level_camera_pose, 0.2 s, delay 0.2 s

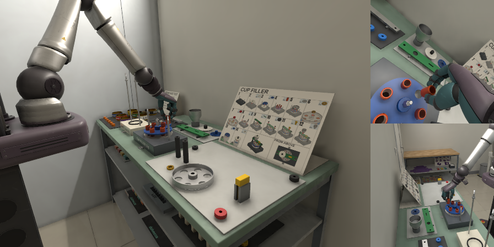R -99 243 978, -1 100 0, 81 1 58, 16, tips 15 31 125, 24 62 125, 6 62 126, -10 42 56, -22 42 51. Base. Camera 382, -1 28 96, 100 5 0
R475561495499600500581501558016t500500500i500500500m500500500r500500500l500500500 B500500500

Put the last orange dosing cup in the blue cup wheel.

R474566496500600500581500559001t500513496i499494498m499491496r500501499l501499501
